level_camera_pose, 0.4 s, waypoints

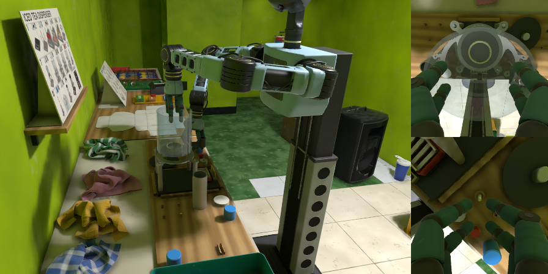R -48 604 1280, -10 98 -19, -89 0 46, 16, tips 18 -16 131, 19 16 131, -19 17 131, -19 -16 131. L -110 388 1104, 0 100 0, -22 0 98, 89, tips 18 53 132, 19 -52 132, -19 -52 132, -19 54 132. Base. Camera 1484, 1 40 92, 100 -2 0
R488651570490598481411500546016t500500500i500500500m500500500r500500500 L472597526500600500478500598089t500500500i500500500m500500500r500500500 B500500500

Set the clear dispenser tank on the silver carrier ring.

Rr500499500 L472597526500600500478500598112t501534485i500454475m500456476r500533484
